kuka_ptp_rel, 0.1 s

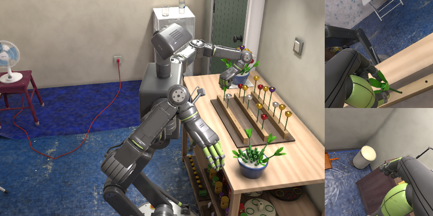R joints 92 113 -33 129 -82 112 -132, 200 -458 434, -1 -1 -100, 82 -57 0, 96, tips 15 -12 123, 21 106 124, 4 106 125, -13 107 122, -28 104 102. L joints 87 72 -98 71 105 -115 -159, 338 520 156, -1 0 -100, 94 34 -1, 10, tips 15 -29 124, 15 -63 125, 7 -44 66, -9 -40 59, -21 -40 53. Torso joints 451. Base. Camera 157 -1307 1149, -9 84 -53, 99 10 -2

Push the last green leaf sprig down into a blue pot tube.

R: PTP_REL {A1 -0.03, A2 -0.04, A3 0.05, A4 -0.05, A5 -0.01, A6 0.04, A7 -0.02}
L: PTP_REL {A1 9.50, A2 -0.43, A3 -9.88, A4 0.37, A5 2.91, A6 -0.11, A7 -0.07}
L: GRIP(0.0)
